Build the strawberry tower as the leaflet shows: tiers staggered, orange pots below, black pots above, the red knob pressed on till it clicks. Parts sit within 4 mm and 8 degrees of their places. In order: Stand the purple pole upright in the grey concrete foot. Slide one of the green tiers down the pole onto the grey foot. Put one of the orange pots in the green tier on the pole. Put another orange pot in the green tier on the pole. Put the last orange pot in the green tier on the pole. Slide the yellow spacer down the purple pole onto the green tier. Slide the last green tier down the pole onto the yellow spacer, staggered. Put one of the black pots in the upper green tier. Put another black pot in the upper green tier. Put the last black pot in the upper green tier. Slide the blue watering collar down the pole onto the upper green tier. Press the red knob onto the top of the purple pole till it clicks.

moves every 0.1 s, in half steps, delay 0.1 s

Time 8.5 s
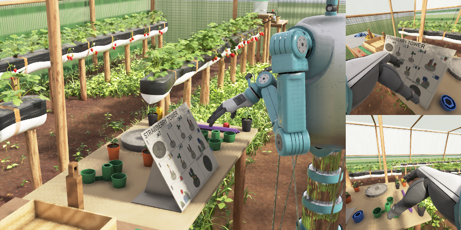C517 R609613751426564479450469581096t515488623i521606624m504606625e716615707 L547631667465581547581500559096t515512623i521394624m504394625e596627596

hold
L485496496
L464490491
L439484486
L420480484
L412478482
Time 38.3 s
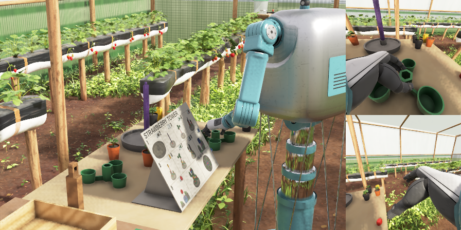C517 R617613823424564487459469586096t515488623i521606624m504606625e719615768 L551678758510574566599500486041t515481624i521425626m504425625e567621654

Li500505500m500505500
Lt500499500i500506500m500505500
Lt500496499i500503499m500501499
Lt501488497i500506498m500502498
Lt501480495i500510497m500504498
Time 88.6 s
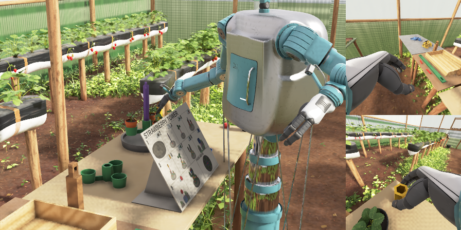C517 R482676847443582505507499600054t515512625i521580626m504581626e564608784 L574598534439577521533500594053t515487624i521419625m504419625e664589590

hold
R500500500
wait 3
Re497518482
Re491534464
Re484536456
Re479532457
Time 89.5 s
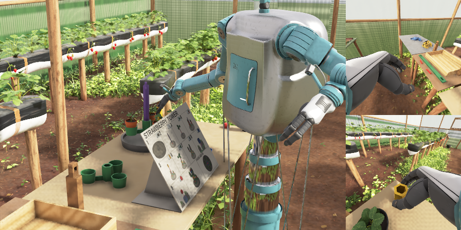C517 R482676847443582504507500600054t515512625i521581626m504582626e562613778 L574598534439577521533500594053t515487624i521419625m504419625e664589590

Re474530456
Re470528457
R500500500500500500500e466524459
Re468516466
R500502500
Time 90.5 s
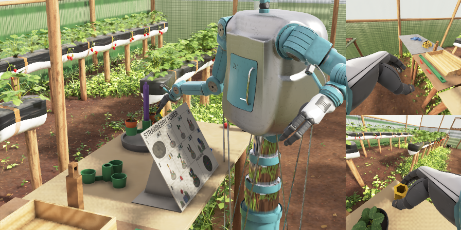C517 R482676847443582504507500600054t515512625i521581626m504582626e554619767 L574598534439577521533500594053t515487624i521419625m504419625e664589590

hold
Ri500495500m500495500
Rt500504500i500495500m500494500
Rt500504500i500494500m500494500
Rt500504500i500494500m500494500
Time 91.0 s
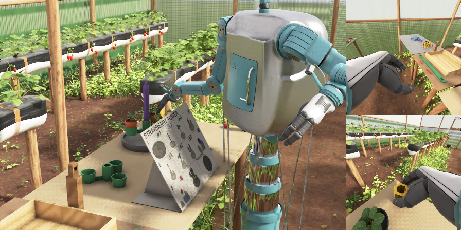C517 R482676847443582504507500600040t515518625i521574626m504574626e554619767 L574598534439577521533500594053t515487624i521419625m504419625e664589590

Rt500505500i500494500m500494500
Rt500501500i500499500m500494500
Rt500505499i500497499m500499499
Rt500512497i500494498m500498498
Rt501519496i499490498m500496498
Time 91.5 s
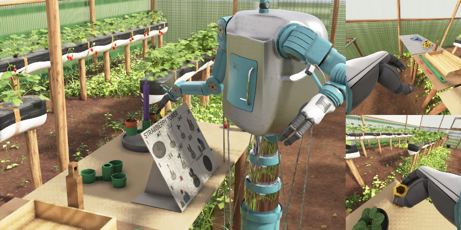C517 R482676847443582504507500600035t515520625i521569625m504569626e554619767 L574598534439577521533500594053t515487624i521419625m504419625e664589590

Rt501517496
R500486500i500489497m501494498
R500464500i500489497
R500436500500494500500
R500414497500486500500
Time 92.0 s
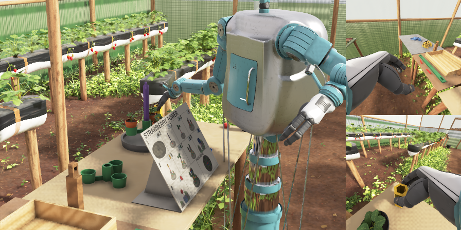C517 R482671847443582504507500600033t515521624i521569625m504570625e556620767 L574598534439577521533500594053t515487624i521419625m504419625e664589590

R498404490500478500500
R495400481500470500500
R493400474500464500500
R491400470500462500500
R491402470499462502500
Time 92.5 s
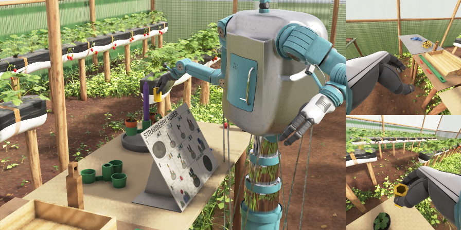C517 R482645842444582490482499598033t515521624i521569625m504570625e568615774 L574598534439577521533500594053t515487624i521419625m504419625e664589590

R493400471499462502500
R491400470499462502500
R491400470500464500500
R489404463500464500500
R488408454499462502500
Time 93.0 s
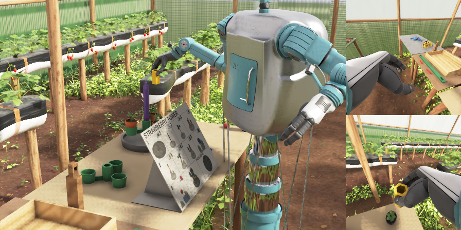C517 R480618833450582472450499586033t515521624i521569625m504570625e574604786 L574598534439577521533500594053t515487624i521419625m504419625e664589590

R486416445499462502500
R485426433500464500500
R481440422500464500500
R480452414498464499500
R480466408498464499500
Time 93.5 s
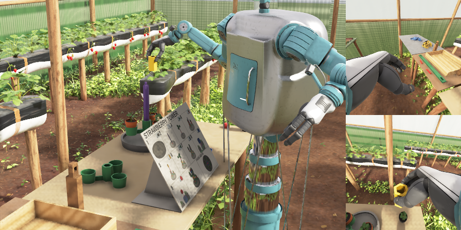C517 R476598814463582457423499564033t515521624i521569625m504570625e571596794 L574598534439577521533500594053t515487624i521419625m504419625e664589590

R478478404499464502500t502516497
R477488401499464502500
R477496399499462502500
R477500401500464500500
R480498408500468500500
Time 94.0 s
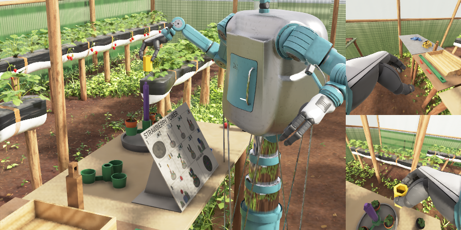C517 R471594787479582446406499535033t515521624i521569625m505570625e565594796 L574598534439577521533500594053t515487624i521419625m504419625e664589590

R483498426497474500500
R488500449497480500500
R494500472500488500500
R498500490
hold
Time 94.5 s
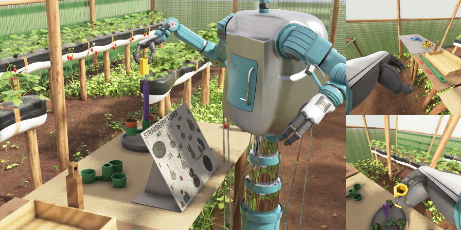C517 R468594772490582444401499517033t515521624i521569625m505570625e559593797 L574598534439577521533500594053t515487624i521419625m504419625e664589590

hold
hold
R504504483e507500501
R508508465497500500500e511504499
R510512454
R508514452497502500500
